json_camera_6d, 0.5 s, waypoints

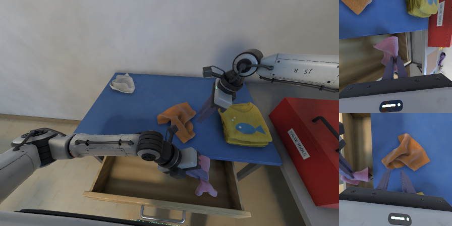R 132 13 543, -30 57 77, 27 -72 64, 35. L 117 227 468, 64 56 53, 76 -37 -54, 11. Base. Head 6 49. Camera 1318, 0 -66 -75
{"right": {"position": [0.132, 0.013, 0.543], "rotation": [-0.914, -0.400, -0.059, 0.273, -0.719, 0.639], "gripper": 0.035}, "left": {"position": [0.117, 0.227, 0.468], "rotation": [0.105, -0.744, 0.660, 0.760, -0.368, -0.536], "gripper": 0.011}, "base": [0.000, 0.000, 0.000], "head": [0.101, 0.850]}

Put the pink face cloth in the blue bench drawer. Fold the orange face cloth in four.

{"right": {"position": [0.132, 0.012, 0.543], "rotation": [-0.915, -0.399, -0.060, 0.273, -0.720, 0.638], "gripper": 0.035}, "left": {"position": [0.153, 0.245, 0.484], "rotation": [0.097, -0.747, 0.658, 0.737, -0.390, -0.552], "gripper": 0.006}, "base": [0.000, 0.000, 0.000], "head": [0.099, 0.850]}
